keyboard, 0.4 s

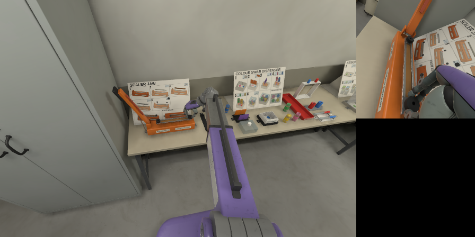R 80 761 730, 1 100 1, -96 1 28, 20, tips 15 29 122, 25 64 123, 6 65 123, -8 28 64, -17 31 56. Base. Head -10 47. Camera 867, 0 73 68, 100 0 0

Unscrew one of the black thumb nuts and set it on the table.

> r1 q51 x15
